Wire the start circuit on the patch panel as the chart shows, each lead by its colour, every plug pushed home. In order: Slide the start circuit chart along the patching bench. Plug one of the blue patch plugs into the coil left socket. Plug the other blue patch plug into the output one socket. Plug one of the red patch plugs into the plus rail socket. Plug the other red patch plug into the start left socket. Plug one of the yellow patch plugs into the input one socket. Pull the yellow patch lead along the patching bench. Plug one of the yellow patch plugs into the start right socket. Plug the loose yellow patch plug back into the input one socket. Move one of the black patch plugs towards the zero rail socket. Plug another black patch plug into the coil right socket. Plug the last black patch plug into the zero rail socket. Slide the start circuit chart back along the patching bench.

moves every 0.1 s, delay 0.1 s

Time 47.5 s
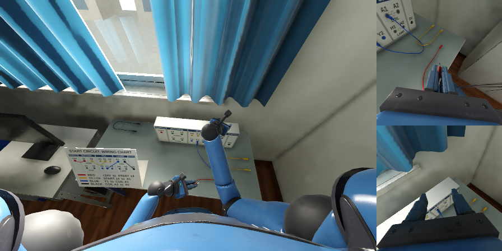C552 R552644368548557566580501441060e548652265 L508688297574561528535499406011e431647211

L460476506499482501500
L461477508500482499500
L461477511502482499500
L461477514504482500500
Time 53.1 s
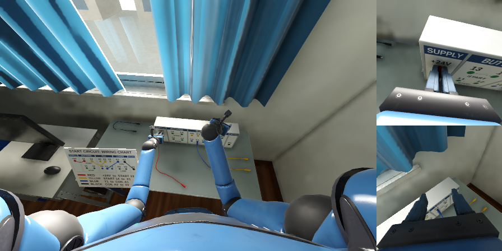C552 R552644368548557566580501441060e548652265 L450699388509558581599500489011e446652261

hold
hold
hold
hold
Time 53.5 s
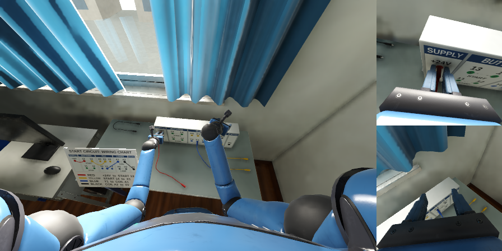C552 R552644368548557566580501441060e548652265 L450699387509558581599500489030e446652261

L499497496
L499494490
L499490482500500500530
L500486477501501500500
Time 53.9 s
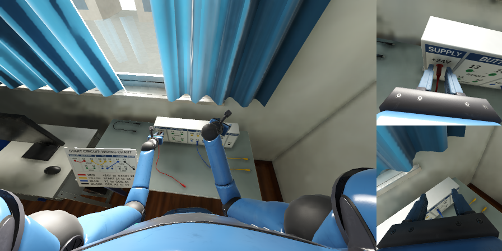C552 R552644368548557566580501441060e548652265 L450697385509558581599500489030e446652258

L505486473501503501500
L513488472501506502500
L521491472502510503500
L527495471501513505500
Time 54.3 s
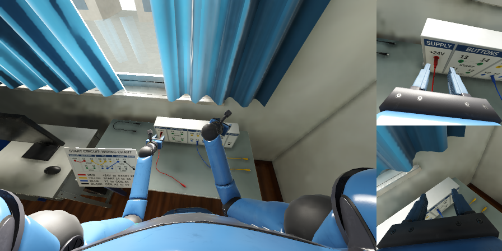C552 R552644368548557566580501441060e548652265 L453691373513557581598502483058e447654244

L531497472500515505500
L532499473499517504500
L531500473499518504500
L529500474499518504500
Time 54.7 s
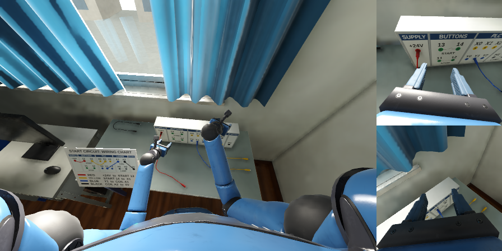C552 R552644368548557566580501441060e548652265 L465690361525558577593509463060e446653236

L527501474499518503500
L525502475500518502500
L522505476500518502500
L520505477500518502500
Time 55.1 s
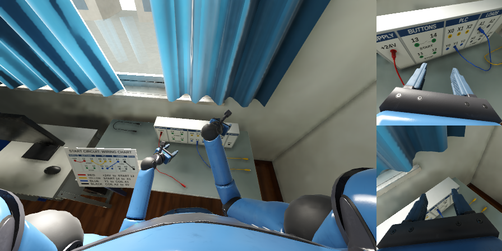C552 R552644368548557566580501441060e548652265 L477691350542561568579513440060e446653231

L517506478499518502500
L515507480499518501500
L513507481499518501500
L511507481499518502500
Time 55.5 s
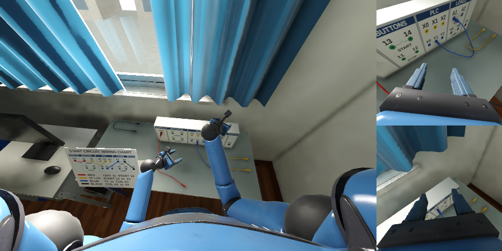C552 R552644368548557566580501441060e548652265 L485693340556562554560514421060e446653229

L509508481500518502500
L507510481500518501500
L504511481500518501500
L502512480500518502500
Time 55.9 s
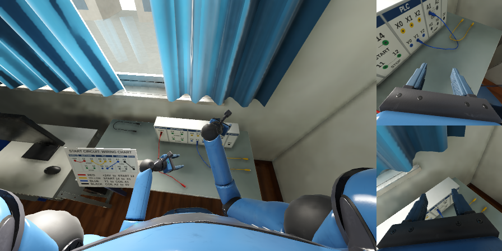C552 R552644368548557566580501441060e548652265 L489697332567564537536516408060e446653231

L500513481500518503500
L499514483500518503500
L498514485499518502500
L497512486499518502500
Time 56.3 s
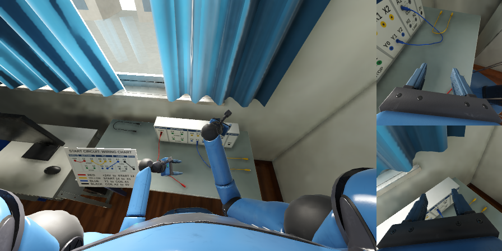C552 R552644368548557566580501441060e548652265 L489703324573567518509517402060e447653234

L496511488498518502500
L495510490497517501500
L494509491496517500500
L494508491495517499500
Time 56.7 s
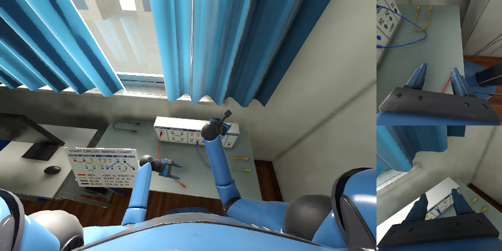C552 R552644368548557566580501441060e548652265 L487708318573568493479514403060e447654245

L494508491494517498500
L493508491493516497500
L494507492492513497500
L497508492492511497500
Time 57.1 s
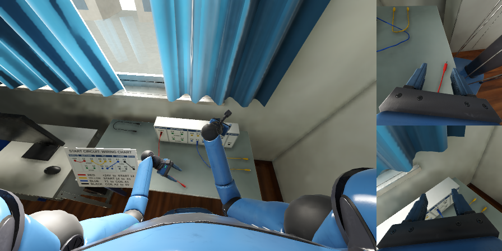C552 R552644368548557566580501441060e548652265 L485712314571564472458507410060e446653254

L501510492494508497500
L503510492496505498500
L504509493497503499500
L504507496499501500500
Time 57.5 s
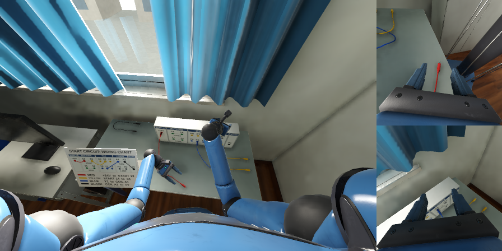C552 R552644368548557566580501441060e548652265 L485716311570557457447501415060e446651262

L503505498
hold
hold
hold
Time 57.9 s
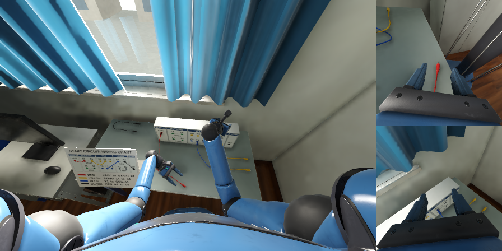C552 R552644368548557566580501441060e548652265 L486718310569557456446500416060e446651263

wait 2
L505505497500500500470
L510512494
L512516492500501500500
L513517492
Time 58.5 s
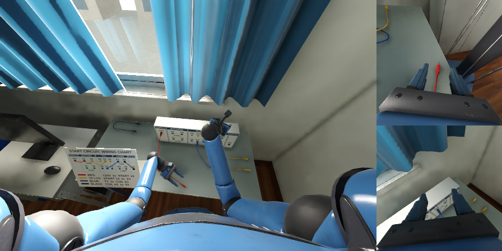C552 R552644368548557566580501441060e548652265 L489722308569557456446500416046e447651263

L513517492
L510515493
L506512496500500501500
L504509498
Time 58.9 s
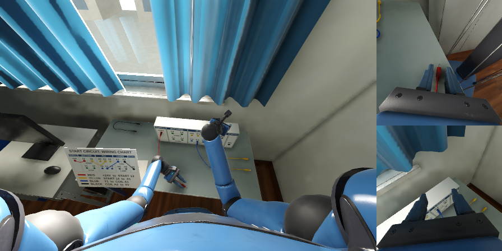C552 R552644368548557566580501441060e548652265 L494729305569557455445500416030e448651264

L502506499
L501504499
hold
hold
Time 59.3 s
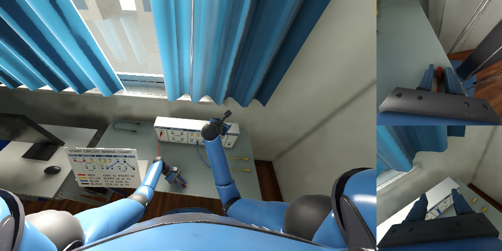C552 R552644368548557566580501441060e548652265 L494731305569557455445500416030e449650266

L500502499500500500470
hold
hold
hold
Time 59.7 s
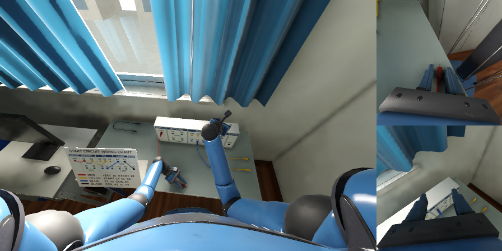C552 R552644368548557566580501441060e548652265 L494731305569557455445500416025e449650267

hold
hold
hold
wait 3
L499494501
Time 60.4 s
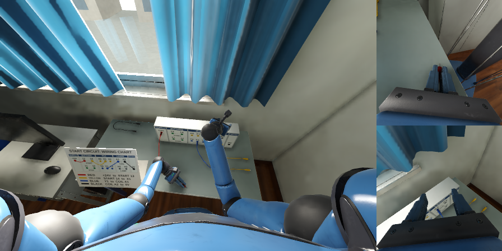C552 R552644368548557566580501441060e548652265 L494731305569557455445500416011e449650267

L497486503501499500500
L496482504503497500500
L496484503505494499500
L497490502506491498500
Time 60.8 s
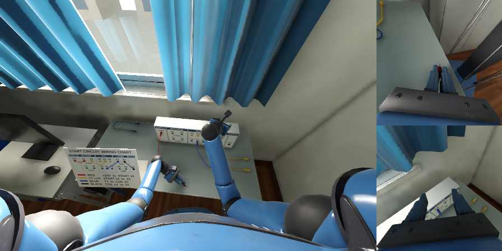C552 R552644368548557566580501441060e548652265 L493726306569558458447502415011e448652261

L497495503508489497500
L498498505509487497500
L499500506508485497500
L498501507508484497500
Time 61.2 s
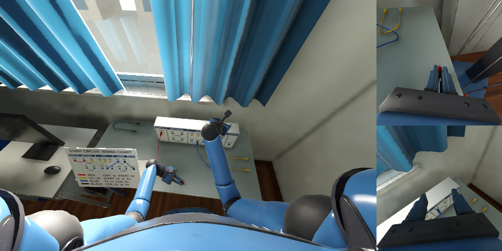C552 R552644368548557566580501441060e548652265 L492723307577560476462513409011e447653249

L497501507508484497500
L497501507508484496500
L497501508508483496500
L497500508508483497500
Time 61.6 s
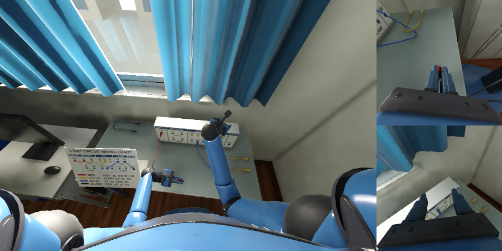C552 R552644368548557566580501441060e548652265 L491724310582557503485526405011e447654238

L496500508508484498500
L495500509507484498500
L495499510507483498500
L495499510507483498500
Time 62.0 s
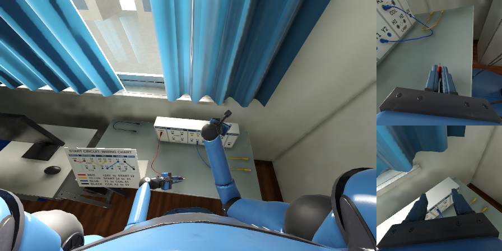C552 R552644368548557566580501441060e548652265 L489724314580552529510537408011e448653229

L494498511506483498500
L492498513505483498500
L492498514505483499500
L492497516505482499500
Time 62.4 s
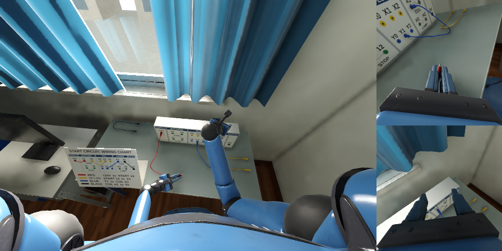C552 R552644368548557566580501441060e548652265 L486723320569545556537545418011e447651221

L491495517504482499500
L490494518502482498500
L490492520502482498500
L490491523502482498500
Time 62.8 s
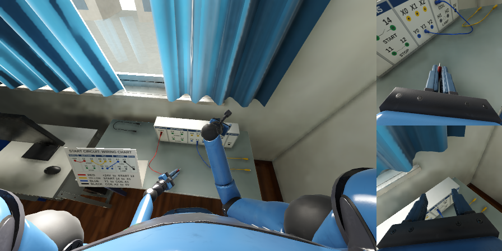C552 R552644368548557566580501441060e548652265 L482721327555541573556547432011e445651219

L490490524501482498500
L490489526499482498500
L490487528498482497500
L490484531498482496500
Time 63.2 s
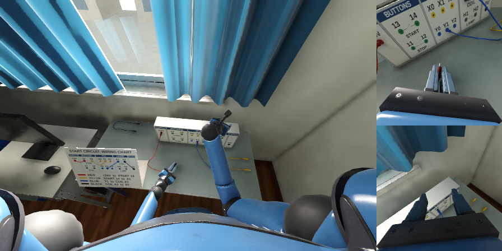C552 R552644368548557566580501441060e548652265 L478717337534539585573546450011e442651222

L491483533496482496500
L492482534495483496500
L492481535494484495500
L492479536493484494500
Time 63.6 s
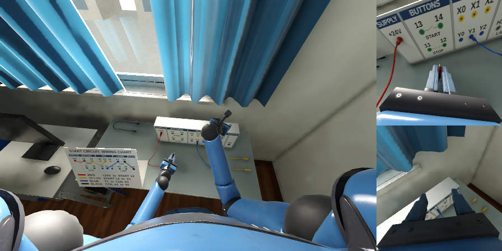C552 R552644368548557566580501441060e548652265 L474710352513542590587539469011e443653230

L493479535493485495500
L495482533493488496500
L497485530494491496500
L499490525496494497500
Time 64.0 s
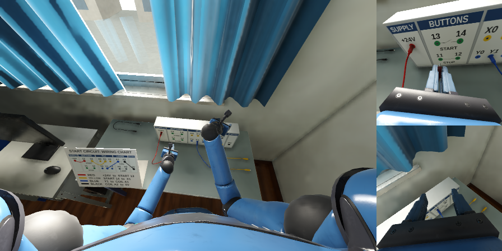C552 R552644368548557566580501441060e548652265 L471702367498551586594529485011e447654243

L500494520498497499500
L500497514499498500500
L500498508
hold
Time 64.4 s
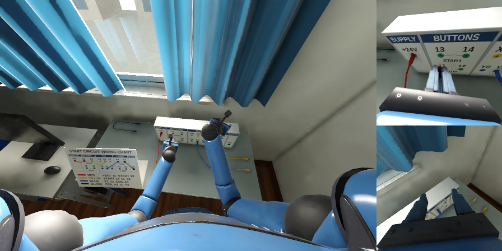C552 R552644368548557566580501441060e548652265 L470699376494555583596526490011e450653252

hold
hold
hold
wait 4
L501500505499501500500
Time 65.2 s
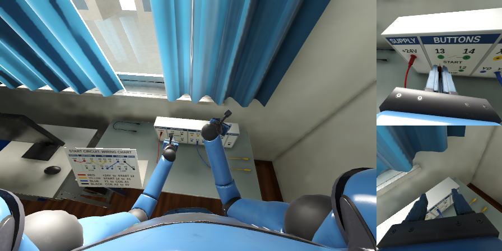C552 R552644368548557566580501441060e548652265 L470699377493555583596526490011e450653253

L502499510
L501499511
L501500509
L501500507
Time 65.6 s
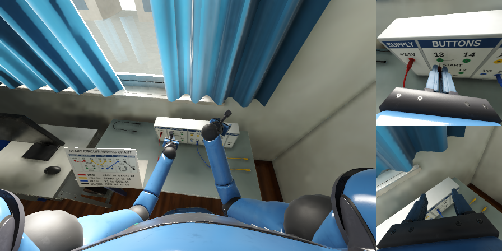C552 R552644368548557566580501441060e548652265 L471699380494556583596526489011e451652256

L500499506
L500499506
L501500508
L501500509
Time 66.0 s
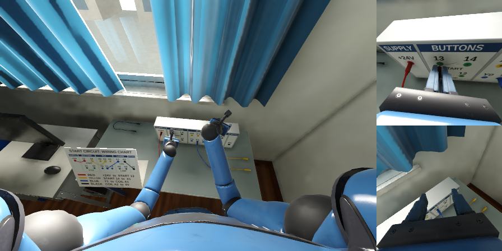C552 R552644368548557566580501441060e548652266 L471699383494556583596526489011e452652259

L501500510
L502500511
L502500512
L501500511
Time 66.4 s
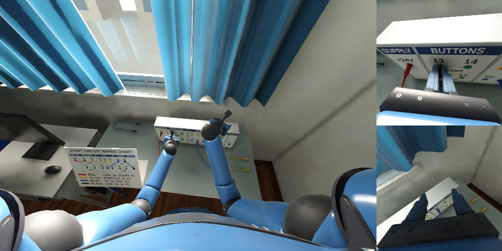C551 R552644368548557566580501441060e548652266 L471699386494556582596526489011e453651263

L501499507
L500499503
L500499499
L500499498
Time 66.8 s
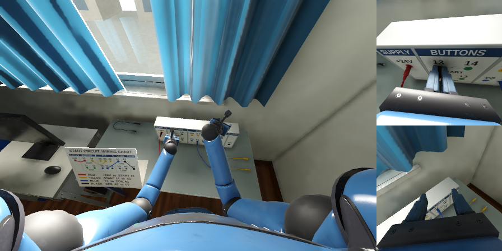C552 R552644368548557566580501441060e548652266 L471699386494556582596526489011e453651263

hold
hold
hold
hold
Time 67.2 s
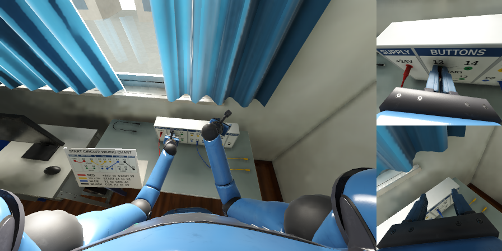C552 R552644368548557566580501441060e548652265 L471699385494556583596526489011e452651261

L500499498500500500519
hold
hold
L500499498
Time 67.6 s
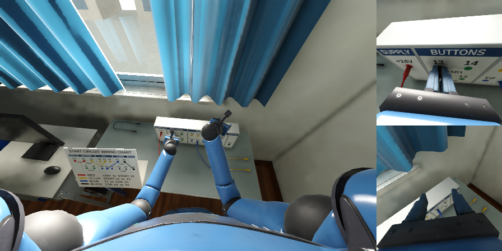C552 R552644368548557566580501441060e548652265 L471699385494556583596526489011e452651261

hold
hold
R504506498499503500500 L501498496
R511517493499507500500 L501494489
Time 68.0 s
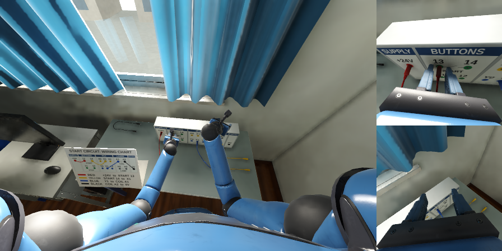C552 R552644368549557566580501440060e548652265 L471698385494556583596526489030e452652260

R518528487500512500500 L500489482500500499530
R523534481500515500500 L498484478500499499500
R525538479500516500500 L493478478500497499500
R526540478500517500500 L487473483500494497500
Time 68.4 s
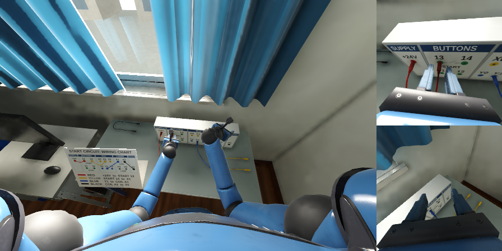C552 R559655363558558557570500428060e550653260 L471694378494556583596525490030e450653253

R527541478500518500500 L479468489501490495500
R526541479500518500500 L472463495501487494500
R526542479499518500500 L467460498500486493500
R525541479499517500500 L466459499501485493500
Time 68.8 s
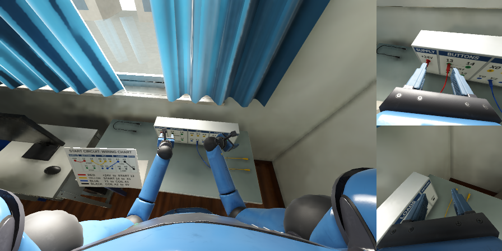C552 R571673354571558540548500412060e552653255 L463680372487556582598519503060e448653248

R525541478500517500500 L465458498501485493500
R525541477500517500500 L465458498501485493500
R525541477500518500500 L468460498502486493500
R525540478500518500500 L472466498502487494500
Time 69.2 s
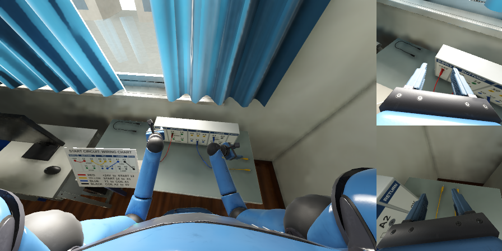C552 R584694343580557517520500402060e553653256 L446660371475557578596506527060e448653252

R524539480499516500500 L478474499501490496500
R522537482499514500500 L485482499501493498500
R519531486500510500500 L492490499501496499500
R515524490500506500500
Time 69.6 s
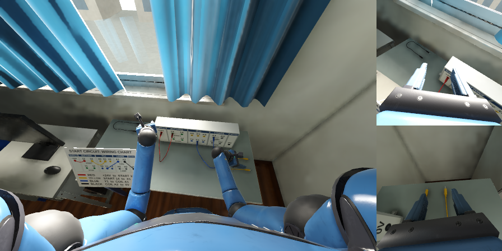C552 R593709335582557499499499400060e553653259 L438650370468557576592500539060e448653255

R511517493500504501500
R507510497
R503505500
hold
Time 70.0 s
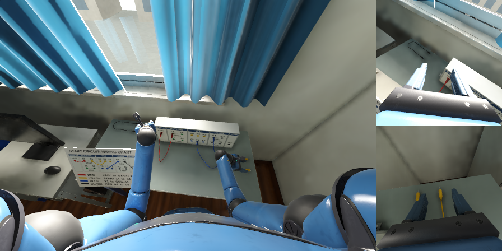C552 R599717332582557493492499400060e554653262 L437649370467557575592500540060e448653255

hold
hold
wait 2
R506506499500500500470
R511512499500501499500
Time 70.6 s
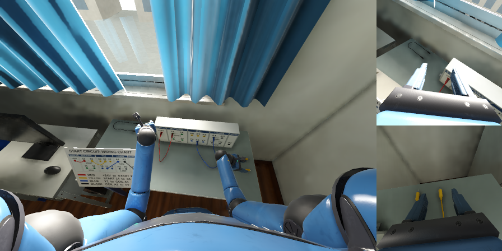C552 R599718332581558493492499400060e554653263 L438649370467557575592500540060e448653255

R514516499
R515518499501501500500
R514517499
R511515499
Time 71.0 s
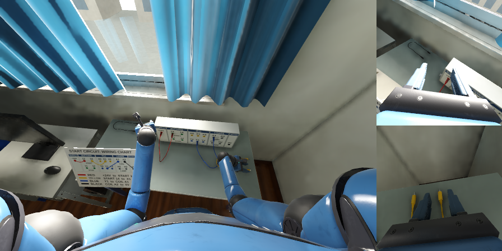C552 R605725331582557492491500400034e555652266 L438649370467557575592500540060e448653255

R507512499500500500500
R504509499
R502506500
R501503500
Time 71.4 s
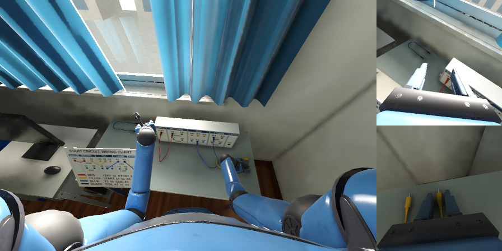C552 R608730331582557492490500400030e556651270 L438649370467557575592500540060e448653255

R501501500
R501501500500500500470
hold
hold
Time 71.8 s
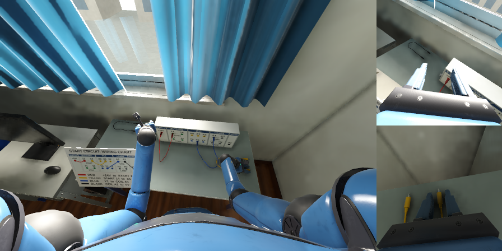C552 R609731331582557492490500400030e556651272 L438649370467557575592500540060e449653256

hold
hold
hold
hold
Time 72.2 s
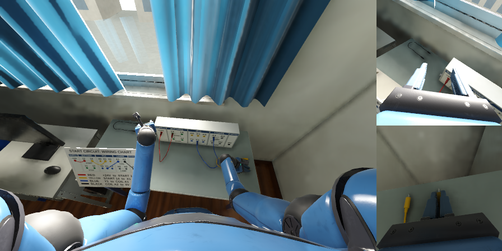C552 R609731331582557492490500400011e556651272 L438649370467557575592500540060e448653255

hold
R498492500 L489495497500496500500
R494482501 L476490492500493500500
R489472502500498500500 L467487488500490500500
R485466502500496500500 L462485485500488500500
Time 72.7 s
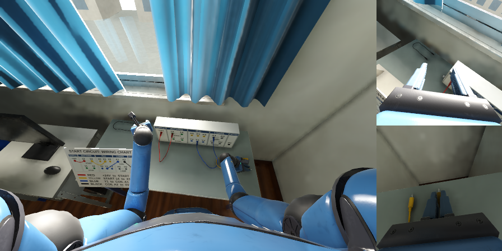C552 R606726331582557493491500400011e555651268 L430647368462557573589500546060e448653255

R479461502500493499500 L459484484500487500500
R474460501500491499500 L459484484500488500500
R469461500500489499500 L464486485499489500500
R465463499500488500500 L470488487499490500500
